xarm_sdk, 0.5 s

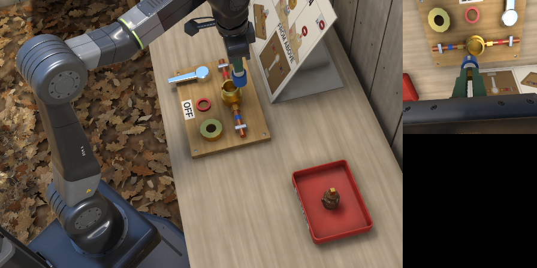R 527 -141 167, 0 -1 -100, 59 80 -1, 8. Base. Camera 3 -698 1090, 30 45 -84, 68 -72 -14
arm.set_servo_cartesian([526.9, -141.4, 167.4, -179.6, 0.4, 143.6])
arm.set_gripper_position(61)
base.move(0.0, 0.0, 0.0)

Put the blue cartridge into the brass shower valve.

arm.set_servo_cartesian([517.2, -114.4, 143.9, -179.8, 0.0, 144.2])
arm.set_gripper_position(0)
base.move(-0.1, 0.0, 0.0)
